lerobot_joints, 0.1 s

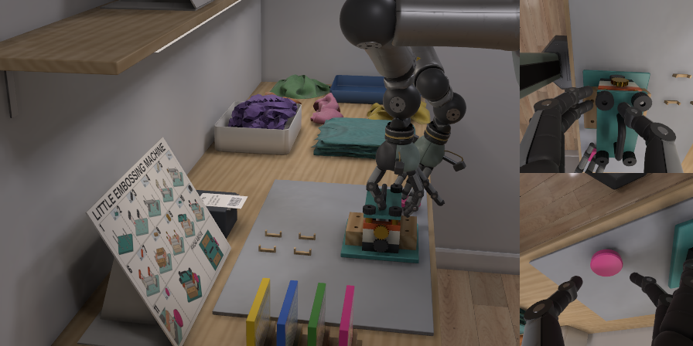R joints 80 32 -131 134 -72 -55 121, 324 -210 68, 32 -10 -94, 28 96 -1, 70, tips 0 -45 145, 23 103 129, 0 43 147, -23 101 131. L joints 95 17 -119 123 -64 -11 11, 358 62 133, 1 -1 -100, 100 -1 1, 36, tips 0 26 145, 23 -28 147, 0 -27 147, -23 -97 134. Torso joints 879. Base. Camera 337 1568 765, 19 -92 -35, -98 -21 -1
{"right_j1.pos": 80.5, "right_j2.pos": 31.7, "right_j3.pos": -130.9, "right_j4.pos": 134.4, "right_j5.pos": -72.4, "right_j6.pos": -54.7, "right_j7.pos": 121.2, "right_grip.pos": 56, "right_thumb_x.pos": 0.0, "right_thumb_y.pos": -45.2, "right_thumb_z.pos": 144.9, "right_index_x.pos": 23.0, "right_index_y.pos": 103.0, "right_index_z.pos": 128.6, "right_middle_x.pos": 0.0, "right_middle_y.pos": 42.7, "right_middle_z.pos": 146.6, "right_ring_x.pos": -23.0, "right_ring_y.pos": 100.9, "right_ring_z.pos": 130.7, "left_j1.pos": 95.2, "left_j2.pos": 17.1, "left_j3.pos": -118.6, "left_j4.pos": 122.9, "left_j5.pos": -64.0, "left_j6.pos": -10.6, "left_j7.pos": 11.4, "left_grip.pos": 28, "left_thumb_x.pos": 0.0, "left_thumb_y.pos": 26.0, "left_thumb_z.pos": 144.6, "left_index_x.pos": 23.0, "left_index_y.pos": -28.4, "left_index_z.pos": 146.5, "left_middle_x.pos": 0.0, "left_middle_y.pos": -27.4, "left_middle_z.pos": 146.8, "left_ring_x.pos": -23.0, "left_ring_y.pos": -96.8, "left_ring_z.pos": 134.3, "t1.pos": 878.5, "forward.pos": 0.0, "left.pos": 0.0, "turn_left.pos": 0.0}

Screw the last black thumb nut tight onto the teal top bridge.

{"right_j1.pos": 80.4, "right_j2.pos": 31.6, "right_j3.pos": -130.9, "right_j4.pos": 134.4, "right_j5.pos": -72.6, "right_j6.pos": -54.8, "right_j7.pos": 121.5, "right_grip.pos": 56, "right_thumb_x.pos": 0.0, "right_thumb_y.pos": -44.8, "right_thumb_z.pos": 144.9, "right_index_x.pos": 23.0, "right_index_y.pos": 102.4, "right_index_z.pos": 128.9, "right_middle_x.pos": 0.0, "right_middle_y.pos": 43.1, "right_middle_z.pos": 146.6, "right_ring_x.pos": -23.0, "right_ring_y.pos": 103.0, "right_ring_z.pos": 128.8, "left_j1.pos": 93.4, "left_j2.pos": 18.2, "left_j3.pos": -116.5, "left_j4.pos": 122.5, "left_j5.pos": -66.5, "left_j6.pos": -11.0, "left_j7.pos": 40.0, "left_grip.pos": 21, "left_thumb_x.pos": 0.0, "left_thumb_y.pos": 21.4, "left_thumb_z.pos": 144.5, "left_index_x.pos": 23.0, "left_index_y.pos": -18.6, "left_index_z.pos": 146.5, "left_middle_x.pos": 0.0, "left_middle_y.pos": -21.5, "left_middle_z.pos": 146.8, "left_ring_x.pos": -23.0, "left_ring_y.pos": -102.5, "left_ring_z.pos": 129.2, "t1.pos": 878.6, "forward.pos": 0.2, "left.pos": 0.1, "turn_left.pos": 0.0}
